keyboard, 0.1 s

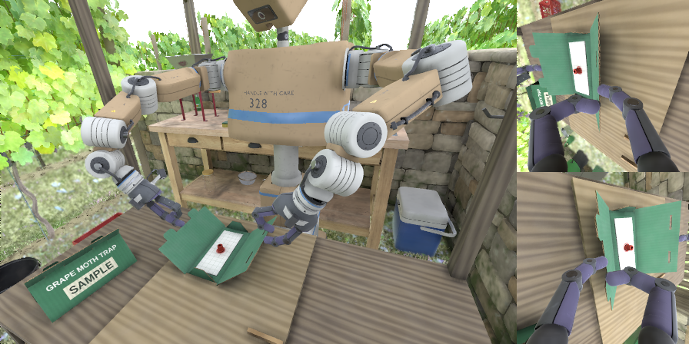R -239 390 522, 61 80 -2, 69 -54 -48, 0, tips 0 -1 146, 0 11 108. L -1 374 423, -50 82 28, 77 57 -28, 0, tips 0 0 146, 0 -11 108. Base. Camera 469, -3 43 90, 100 6 0

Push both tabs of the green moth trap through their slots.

R> s1
